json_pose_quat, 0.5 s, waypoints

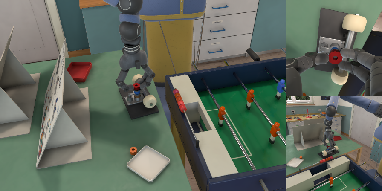R 749 -178 833, 0 1 -100, -45 89 1, 22, tips 0 -23 158, 15 22 160, -15 20 160. Base. Camera 1699 -80 1576, -77 -6 -64, -2 100 -6
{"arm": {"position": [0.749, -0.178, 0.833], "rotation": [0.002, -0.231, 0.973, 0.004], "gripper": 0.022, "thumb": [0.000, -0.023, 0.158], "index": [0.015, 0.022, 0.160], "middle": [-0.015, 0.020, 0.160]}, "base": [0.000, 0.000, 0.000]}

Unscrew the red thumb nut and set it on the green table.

{"arm": {"position": [0.749, -0.176, 0.832], "rotation": [0.003, -0.665, 0.747, 0.002], "gripper": 0.007, "thumb": [0.000, -0.016, 0.155], "index": [0.015, 0.016, 0.157], "middle": [-0.015, 0.015, 0.158]}}
